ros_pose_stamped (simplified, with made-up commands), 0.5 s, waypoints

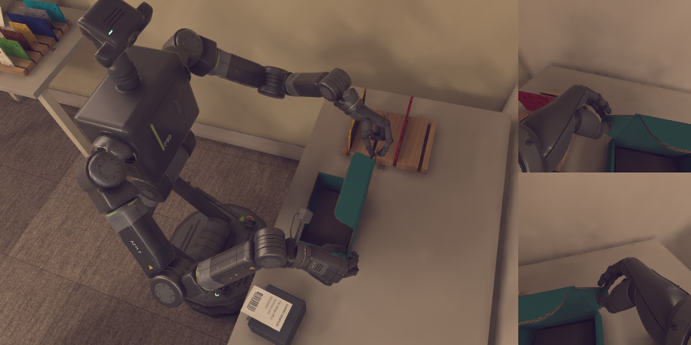R 610 -167 186, 26 65 -72, 91 -42 -4, 13, tips 16 32 124, 24 60 125, 6 60 125, -10 41 66, -21 39 59. L 612 153 184, 26 -64 -72, -91 -41 4, 9, tips 15 -34 125, 23 -60 125, 6 -57 126, -10 -40 66, -21 -39 60. Base. Camera 669 -573 1174, -30 47 -83, 93 36 -12
right_pose: {position: {x: 0.6101, y: -0.1674, z: 0.1859}, orientation: {x: -0.783, y: -0.494, z: -0.307, w: 0.219}}
right_gripper: {position: 0.0125}
right_thumb: {thumb_x: 0.0155, thumb_y: 0.0325, thumb_z: 0.1240}
right_index: {index_x: 0.0238, index_y: 0.0600, index_z: 0.1253}
right_middle: {middle_x: 0.0064, middle_y: 0.0600, middle_z: 0.1249}
right_ring: {ring_x: -0.0103, ring_y: 0.0405, ring_z: 0.0656}
right_little: {little_x: -0.0214, little_y: 0.0395, little_z: 0.0591}
left_pose: {position: {x: 0.6118, y: 0.1531, z: 0.1843}, orientation: {x: 0.784, y: -0.496, z: 0.304, w: 0.219}}
left_gripper: {position: 0.0093}
left_thumb: {thumb_x: 0.0154, thumb_y: -0.0343, thumb_z: 0.1245}
left_index: {index_x: 0.0234, index_y: -0.0602, index_z: 0.1253}
left_middle: {middle_x: 0.0064, middle_y: -0.0570, middle_z: 0.1257}
left_ring: {ring_x: -0.0100, ring_y: -0.0399, ring_z: 0.0663}
left_little: {little_x: -0.0211, little_y: -0.0391, little_z: 0.0597}
base: {forward: 0.0000, left: 0.0000, turn_left: 0.000}

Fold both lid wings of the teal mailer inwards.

right_pose: {position: {x: 0.6098, y: -0.1638, z: 0.1822}, orientation: {x: -0.787, y: -0.488, z: -0.311, w: 0.215}}
right_gripper: {position: 0.0000}
right_thumb: {thumb_x: 0.0149, thumb_y: 0.0389, thumb_z: 0.1240}
right_index: {index_x: 0.0238, index_y: 0.0505, index_z: 0.1255}
right_middle: {middle_x: 0.0064, middle_y: 0.0517, middle_z: 0.1251}
right_ring: {ring_x: -0.0103, ring_y: 0.0404, ring_z: 0.0655}
right_little: {little_x: -0.0217, little_y: 0.0394, little_z: 0.0587}
left_pose: {position: {x: 0.6112, y: 0.1485, z: 0.1809}, orientation: {x: 0.786, y: -0.490, z: 0.310, w: 0.215}}
left_gripper: {position: 0.0040}
left_thumb: {thumb_x: 0.0152, thumb_y: -0.0341, thumb_z: 0.1246}
left_index: {index_x: 0.0234, index_y: -0.0509, index_z: 0.1254}
left_middle: {middle_x: 0.0064, middle_y: -0.0546, middle_z: 0.1249}
left_ring: {ring_x: -0.0101, ring_y: -0.0399, ring_z: 0.0665}
left_little: {little_x: -0.0215, little_y: -0.0390, little_z: 0.0600}
